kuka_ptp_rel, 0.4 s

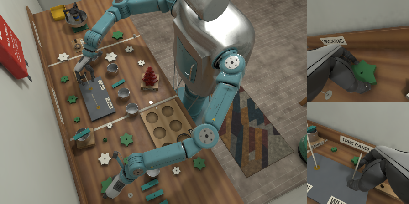R joints 80 40 -70 87 62 -51 57, 653 -138 82, 0 45 -89, 100 -1 0, 22, tips 15 21 125, 15 73 126, 6 44 74. L joints 78 42 -69 54 51 -44 68, 735 393 17, 26 -31 -92, -77 -63 -1, 37, tips 15 -10 124, 15 -81 126, 6 -44 68. Torso joints 222. Base. Camera 620 596 1017, -21 -44 -87, -90 43 0

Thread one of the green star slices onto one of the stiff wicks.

R: PTP_REL {A1 0.19, A2 2.64, A3 0.94, A4 0.87, A5 2.51, A6 -0.26, A7 -2.43}
R: GRIP(22.2)
L: PTP_REL {A1 1.80, A2 1.64, A3 0.71, A4 4.84, A5 -0.77, A6 -4.42, A7 1.81}
L: GRIP(22.8)
L: SET_middle({middle_x 0.0, middle_y -0.1, middle_z -3.7})
